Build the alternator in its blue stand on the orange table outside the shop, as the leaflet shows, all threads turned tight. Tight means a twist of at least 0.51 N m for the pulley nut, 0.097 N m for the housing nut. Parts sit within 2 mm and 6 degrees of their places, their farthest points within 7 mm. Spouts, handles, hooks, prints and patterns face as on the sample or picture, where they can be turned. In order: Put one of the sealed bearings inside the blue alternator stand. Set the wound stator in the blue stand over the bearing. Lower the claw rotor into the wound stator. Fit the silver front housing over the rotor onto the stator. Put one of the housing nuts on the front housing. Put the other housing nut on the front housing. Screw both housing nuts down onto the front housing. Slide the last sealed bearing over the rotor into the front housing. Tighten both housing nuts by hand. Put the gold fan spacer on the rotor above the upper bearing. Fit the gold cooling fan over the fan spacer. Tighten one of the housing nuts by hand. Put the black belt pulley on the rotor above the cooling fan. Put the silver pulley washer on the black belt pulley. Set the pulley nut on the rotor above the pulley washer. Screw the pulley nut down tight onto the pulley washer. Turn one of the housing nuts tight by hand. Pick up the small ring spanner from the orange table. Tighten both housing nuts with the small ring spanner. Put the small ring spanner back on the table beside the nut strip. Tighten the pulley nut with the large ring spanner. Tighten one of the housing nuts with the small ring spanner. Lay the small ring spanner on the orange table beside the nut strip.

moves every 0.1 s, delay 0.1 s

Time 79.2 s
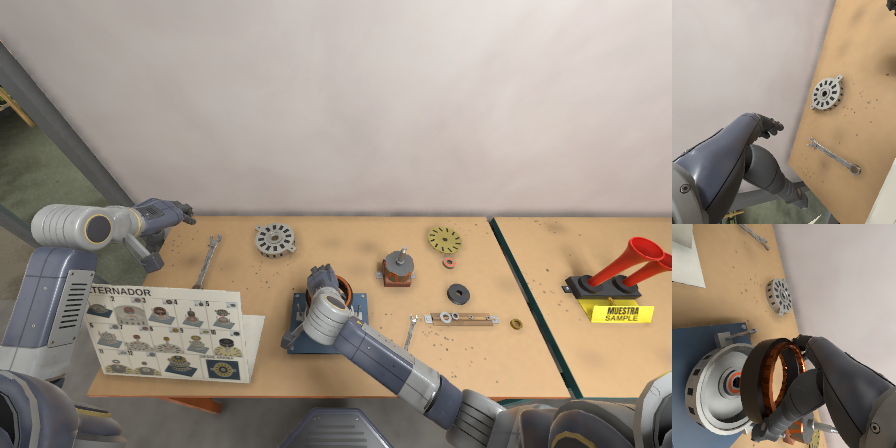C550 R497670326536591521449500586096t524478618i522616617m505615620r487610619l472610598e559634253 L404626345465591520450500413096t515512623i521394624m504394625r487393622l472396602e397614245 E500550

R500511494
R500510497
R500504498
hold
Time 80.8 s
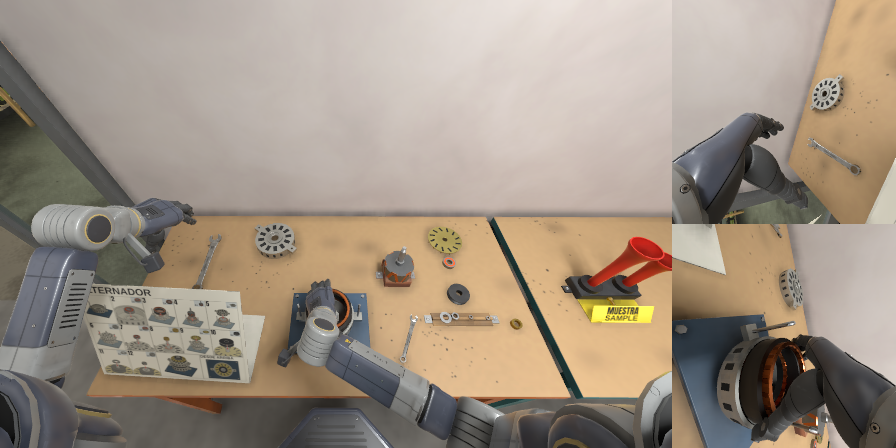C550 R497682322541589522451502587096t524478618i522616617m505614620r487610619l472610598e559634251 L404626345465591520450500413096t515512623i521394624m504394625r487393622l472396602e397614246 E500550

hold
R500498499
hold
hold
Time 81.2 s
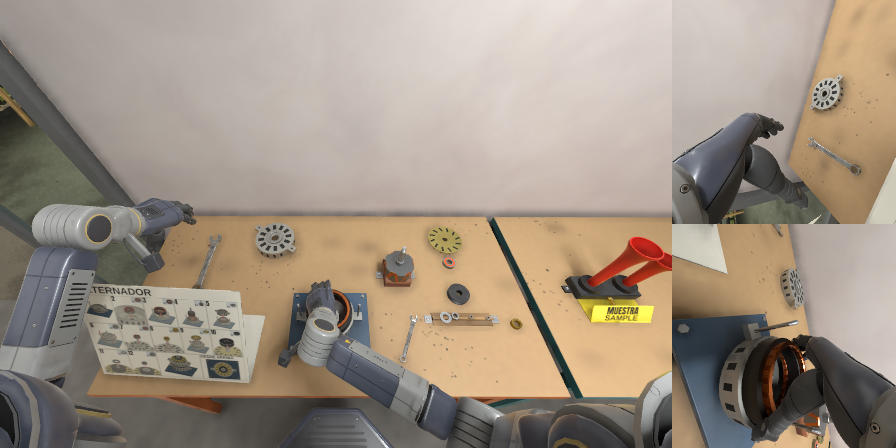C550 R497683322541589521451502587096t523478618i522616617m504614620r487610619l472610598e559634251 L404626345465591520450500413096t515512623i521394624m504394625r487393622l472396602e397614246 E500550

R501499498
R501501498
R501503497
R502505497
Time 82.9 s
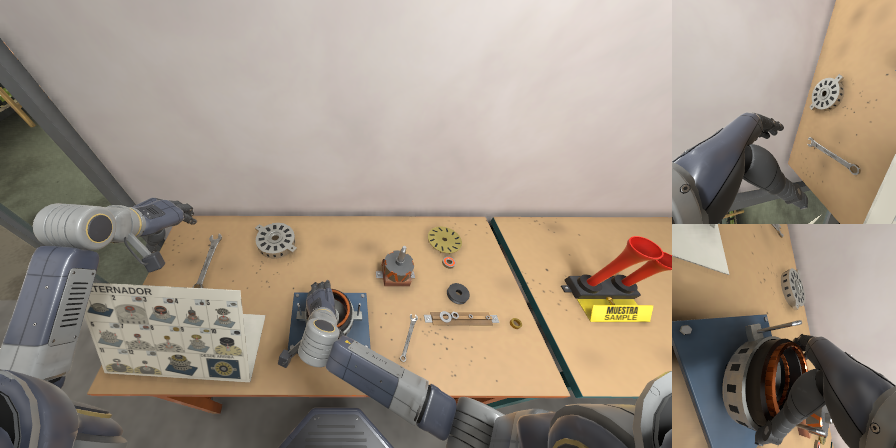C550 R497684323541589521451502587096t519476617i519619615m502617619r486612618l471612597e559634252 L404626345465591520450500413096t515512623i521394624m504394625r487393622l472396602e397614247 E500550

R501494500t494494495i500507495m500506495r500509494l500506495
R501490499t494494495i501505497m501506496r501510493l500506494e502499506
R501484498t496497497i501501500r501508495l500505495
R501473499i501500501m501502499l499504496
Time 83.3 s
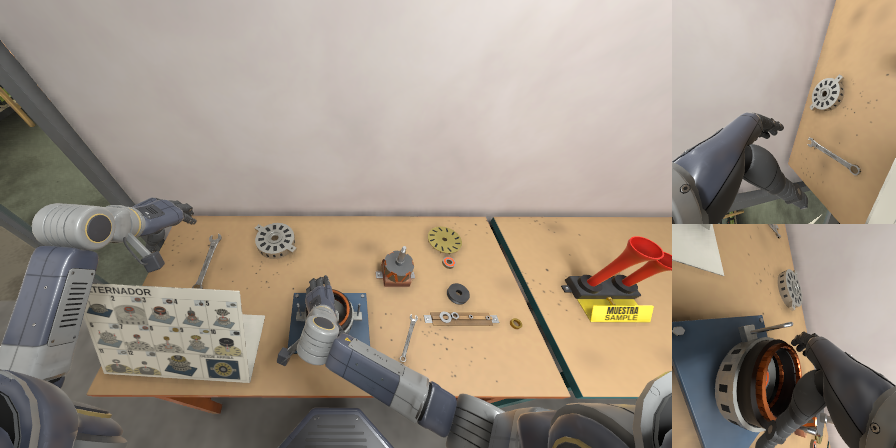C550 R497680323541589522451501587096t516468611i520624611m503623614r486622611l472618592e559634253 L404626345465591520450500413096t515512623i521394624m504394625r487393622l472396602e397613246 E500550

R500465498t500501501i501500501r501502499
R501467499
R501476499
R501487499m500501500
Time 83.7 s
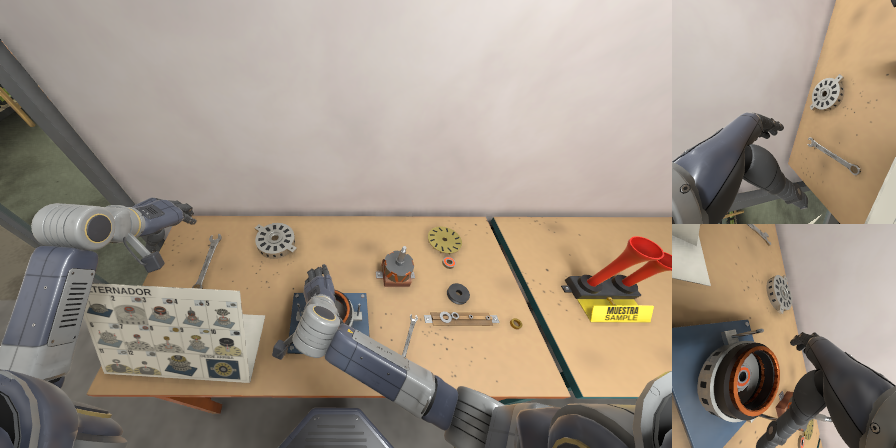C550 R497667323541589522451502587096t515469612i521624612m504624613r488625610l471621588e559633255 L404626345465591520450500413096t515512623i521394624m504394625r487393622l472396602e397613246 E500550

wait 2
R501500499
hold
Rt499502501i499498502m500492503r500499501
Rt501507505i497492506m500462504r499476507l500493507
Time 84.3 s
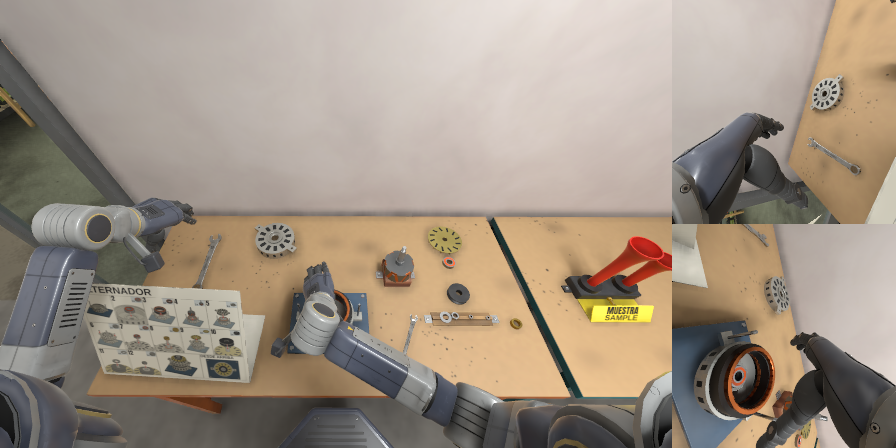C550 R497665323541589522451502587096t515469612i521624612m504625613r488625609l471621588e559633257 L404626345465591520450500413096t515512623i521394624m504394625r487393622l472396602e397613246 E500550

Rt502513508i496486509m501432485r500436497l503460518
Rt499516509i496485509m502436465r502425471l507428501
Rt500512506m503462462r503448454l508431466
Rl504463457
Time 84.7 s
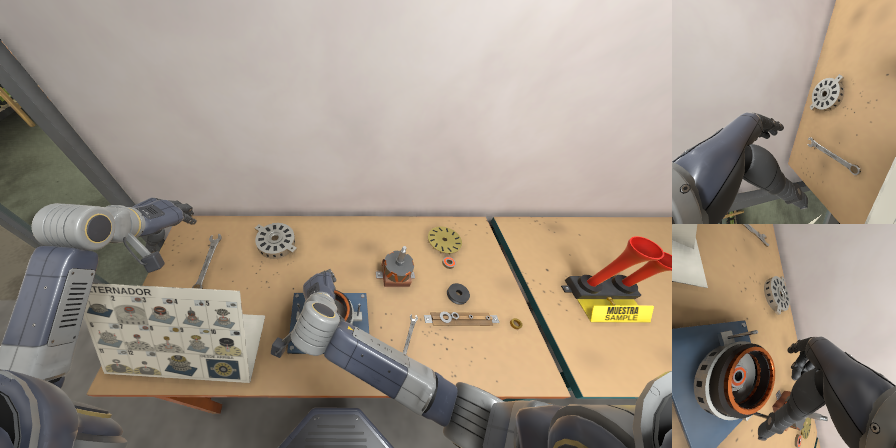C550 R497665323541589522451502587081t515484621i516609622m505550591r488550594l476559600e559633257 L404626345465591520450500413096t515512623i521394624m504394625r487393622l472396602e397613246 E500550

Rt500502501m501497491l501492472
Rm500499496l500500493
Rr500500498l501500498
Rr500500498l501500498
Rr500500498 Li499500500m500508500r500503501
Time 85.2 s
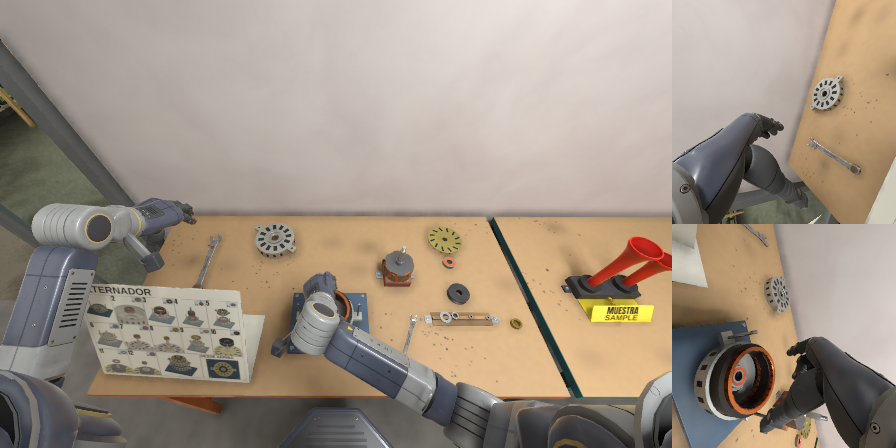C550 R497665323541589522451502587072t515488623i516606623m506543575r490540570l479539562e559633257 L404626345465591520450500413096t515512623i521394624m504394625r487393622l472396602e397613246 E500550

Rr500500498 Li497500500m500530494r500525500l501510505
Rr500500498 Li495500500m501552474r501555484l504540505
Rr500500498 Lm502549454r502557458l507562483
Li497500500m502528459r502535448l506549456
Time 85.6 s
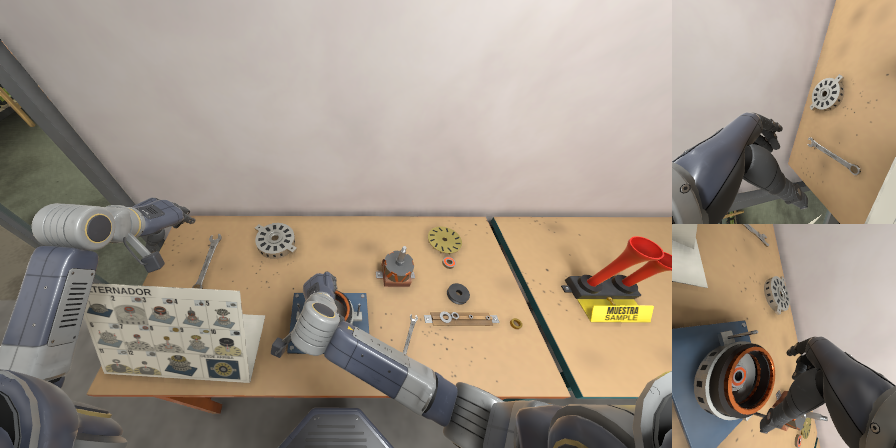C550 R497665323541589522451502587072t515488623i516606623m506543575r490540567l479539560e559633257 L404626345465591520450500413079t515512623i517395624m505440608r488439613l475426609e397613246 E500550

Lm501508477r501511464l503521457
Lr501501485l500501478
Ll500500495
Ll500500498
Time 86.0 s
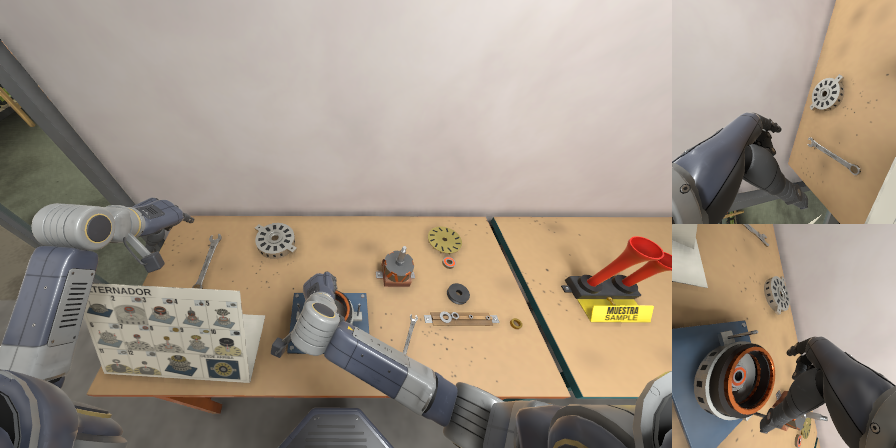C550 R497665323541589522451502587072t515488623i516606623m506543575r490540566l479539560e559633257 L404626345465591520450500413072t515512623i515395624m506456575r490460567l479462563e397613246 E500550

hold
Ll501500498
R505498502500501501500 L509501500500499499500l501500498
R512495506499502503500 L520505501499498497500
R521492510499503506500 L533510503498497494500
R528490514499504508500 L543513505498496492500
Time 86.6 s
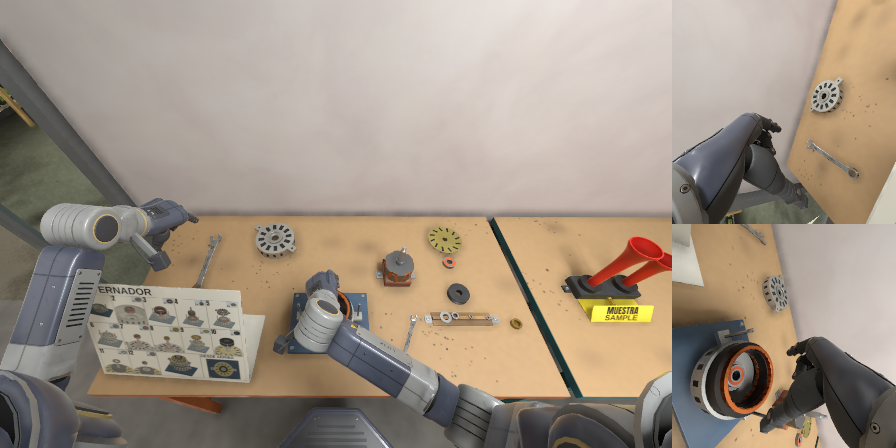C550 R499664324540589520452502588072t515488623i516606623m506543575r490540566l479539560e559633255 L408627346466592519451501413072t515512623i515395624m506456575r490460566l479461560e398614248 E500550

R533488517498504509500 L549514505498495491500
R534487518498504510500 L550514505498495491500e515509514
R534487518498505510500 L549515505498495491500e515508514
R533487518498505510500 L548515506498495491500e516508514
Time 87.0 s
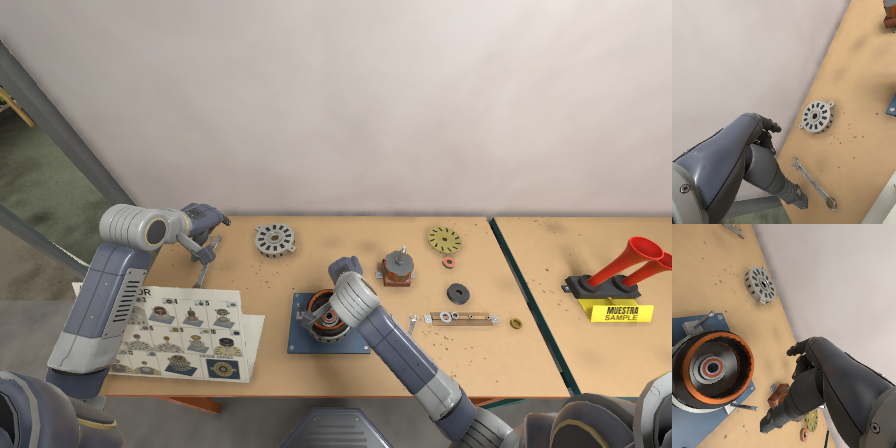C550 R511659332529595516457498590072t515488623i516606623m506543575r490540566l479539560e559635246 L428633348478596514458503409072t515512623i515395624m506456575r490460566l479461560e404619253 E500550

R533487519498505509500 L548515506498495491500
R534487519498505509500 L548515505498495491500
R534487518498504510500 L549515505498495491500
R534487518498504510500 L549515505498495491500
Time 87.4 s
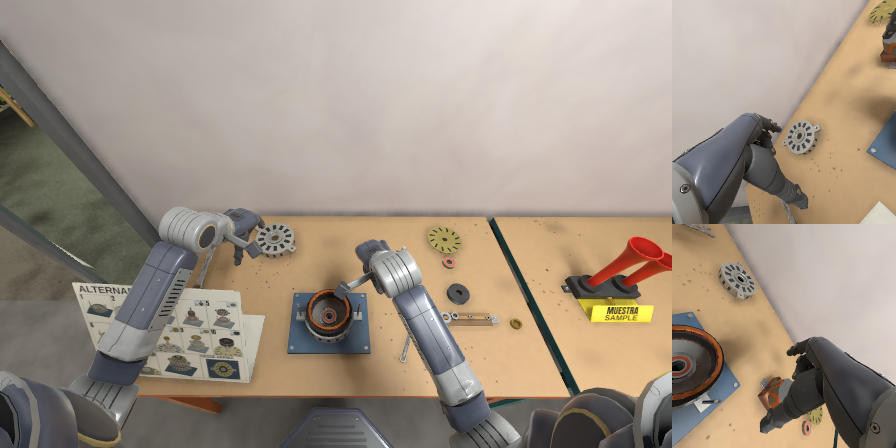C550 R525654340516598510465496593072t515488623i516606623m506543575r490540566l479539560e560634247 L449640351490599509465505406072t515512623i515395624m506456575r490460566l479461560e412623259 E500550

R534487518498505510500 L549515505498496491500e515503515
R534487518498505509500 L548516505498496491500e514502515
R534488518498505509500 L547515505498495491500e516502515
R533488518497505510500 L547515505498495490500e517502515
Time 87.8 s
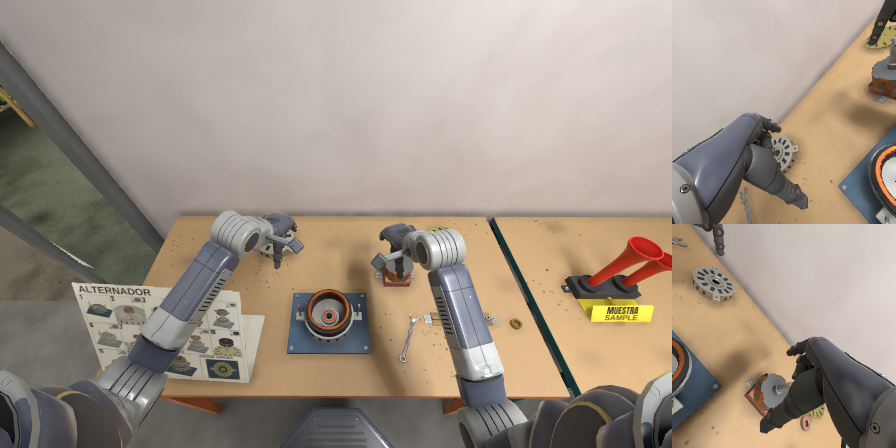C550 R538649348502600507472494596072t515488623i516606623m506543575r490540566l479539560e564633253 L471647353503600505473506404072t515512623i515395624m506456575r490460566l479461560e419624265 E500550

R533491517497505511500 L548516505498495490500e517500515
R532495517498506511500 L548516505498495491500e518499516
R529502515498506512500 L548515505499495491500e519498517
R525508513497506512500 L547515505499495491500
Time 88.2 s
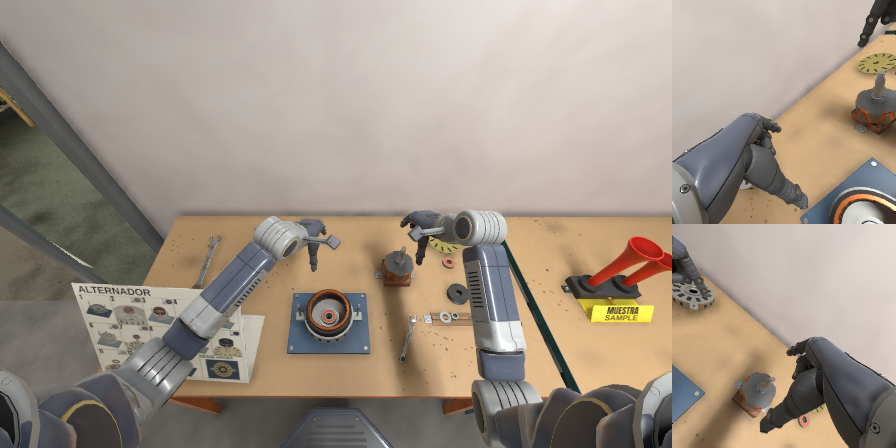C550 R552645356486599503480494598072t515488623i516606623m506543575r490540566l479539560e570631260 L492655356517599502481505402072t515512623i515395624m506456575r490460566l479461560e427625272 E500550

R520517510497506511500 L547515505498495490500
R516526507498506511500e505499499 L547515505498495490500
R509533504498506511500 L547516505498495490500
R504537501498505510500 L547516505498495490500
